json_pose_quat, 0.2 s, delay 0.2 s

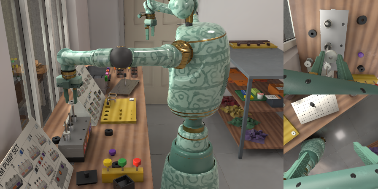R 404 -429 365, 0 0 -100, 0 -100 0, 110. L 515 449 222, 0 -1 -100, -99 -15 0, 30. Base. Camera -251 1640 807, 30 -88 -37, -95 -33 0
{"right": {"position": [0.404, -0.429, 0.365], "rotation": [0.001, 1.000, 0.001, 0.000], "gripper": 0.110}, "left": {"position": [0.515, 0.449, 0.222], "rotation": [0.004, 0.759, -0.651, 0.003], "gripper": 0.030}, "base": [0.000, 0.000, 0.000]}

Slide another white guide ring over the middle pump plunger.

{"left": {"position": [0.521, 0.470, 0.229], "rotation": [0.000, 0.759, -0.652, 0.000], "gripper": 0.020}}
